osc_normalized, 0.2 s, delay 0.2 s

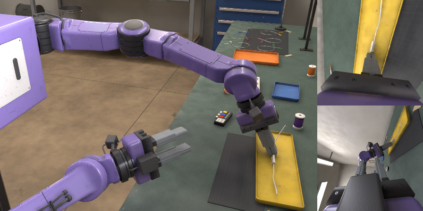R 584 9 980, 71 69 13, 24 -6 -97, 30. L 778 201 873, 50 -11 -86, -87 -6 -49, 0. Camera 731 -574 1381, -29 84 -47, 95 32 0

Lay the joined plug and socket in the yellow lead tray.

[0.000, 0.000, 0.000, 0.000, 0.000, 0.000, 0.37, -0.024, 0.003, 0.084, 0.000, 0.000, 0.000, 0.46]
